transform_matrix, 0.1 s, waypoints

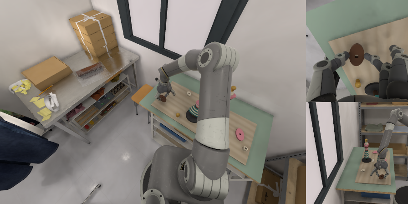R 604 203 69, 1 0 -100, 71 -71 1, 42, tips 0 -35 176, 30 101 174, 0 31 178, -30 101 173. Base. Camera 10 171 869, 55 11 -83, 19 -98 0
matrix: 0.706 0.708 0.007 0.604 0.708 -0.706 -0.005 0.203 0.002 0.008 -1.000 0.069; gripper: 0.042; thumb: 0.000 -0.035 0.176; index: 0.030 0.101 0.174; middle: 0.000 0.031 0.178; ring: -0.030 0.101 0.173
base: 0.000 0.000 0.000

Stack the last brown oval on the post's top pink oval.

matrix: 0.709 0.705 0.005 0.589 0.705 -0.709 -0.002 0.153 0.003 0.005 -1.000 0.163; gripper: 0.028; thumb: 0.000 -0.026 0.174; index: 0.030 0.094 0.176; middle: 0.000 0.020 0.175; ring: -0.030 0.095 0.176
